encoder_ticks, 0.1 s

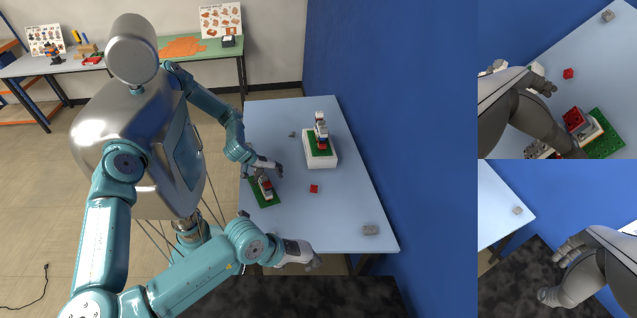R joints 48 79 -46 119 64 -60 32, 454 -360 290, 0 0 -100, 99 15 0, 47, tips 15 16 124, 21 78 125, 4 78 125. L joints 43 15 -75 112 4 -110 92, 391 43 144, 0 0 -100, -93 -36 0, 96, tips 15 12 123, 21 -106 124, 4 -106 125. Torso joints 396. Base. Camera 402 -613 926, -12 70 -70, 99 6 -11
2600,2952,1521,3403,2775,1363,2417,47,15,16,124,21,78,125,4,78,125,2533,2216,1199,3320,2095,791,3097,96,15,12,123,21,-106,124,4,-106,125,396,0,0,2048

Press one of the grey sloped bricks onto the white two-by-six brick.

2600,2951,1521,3404,2774,1363,2418,48,15,16,124,21,78,125,4,78,125,2535,2235,1208,3334,2104,797,3087,90,15,1,125,21,-98,125,4,-98,125,396,0,0,2048
